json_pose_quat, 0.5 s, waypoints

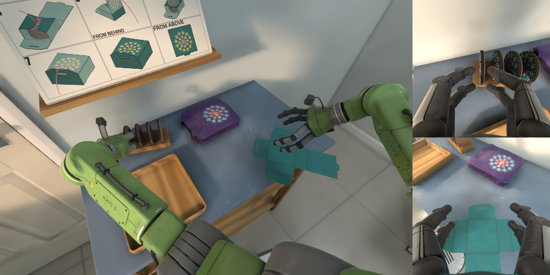R 476 -93 914, 43 56 -71, 79 -61 0, 106, tips 18 -61 147, 18 61 147, -18 61 146, -18 -61 146. L 635 423 893, 75 -12 -65, -12 -99 4, 21, tips 18 18 147, 18 -18 146, -18 -18 146, -18 18 147. Base. Camera 159 273 1399, 60 -19 -77, -32 -95 -2
{"right": {"position": [0.476, -0.093, 0.914], "rotation": [0.168, -0.830, -0.406, -0.343], "gripper": 0.106, "thumb": [0.018, -0.061, 0.147], "index": [0.018, 0.061, 0.147], "middle": [-0.018, 0.061, 0.146], "ring": [-0.018, -0.061, 0.146]}, "left": {"position": [0.635, 0.423, 0.893], "rotation": [0.042, 0.906, -0.047, 0.418], "gripper": 0.021, "thumb": [0.018, 0.018, 0.147], "index": [0.018, -0.018, 0.146], "middle": [-0.018, -0.018, 0.146], "ring": [-0.018, 0.018, 0.147]}, "base": [0.000, 0.000, 0.000]}

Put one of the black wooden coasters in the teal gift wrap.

{"right": {"position": [0.477, -0.092, 0.914], "rotation": [0.167, -0.830, -0.406, -0.343], "index": [0.018, 0.060, 0.147]}, "left": {"position": [0.656, 0.416, 0.876], "rotation": [0.018, 0.905, -0.038, 0.422], "gripper": 0.013, "thumb": [0.018, 0.013, 0.147], "index": [0.018, -0.013, 0.146], "middle": [-0.018, -0.013, 0.146], "ring": [-0.018, 0.013, 0.147]}}
